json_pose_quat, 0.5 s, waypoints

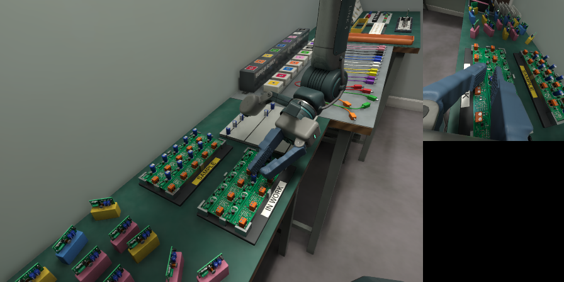R 491 181 56, 17 84 -52, 98 -18 1, 15. Base. Camera 285 518 424, 57 -57 -59, -75 -65 -9
{"arm": {"position": [0.491, 0.181, 0.056], "rotation": [0.310, -0.668, -0.558, -0.383], "gripper": 0.015}, "base": [0.000, 0.000, 0.000]}

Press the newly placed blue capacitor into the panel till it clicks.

{"arm": {"position": [0.492, 0.182, 0.051], "rotation": [0.308, -0.672, -0.559, -0.376]}}
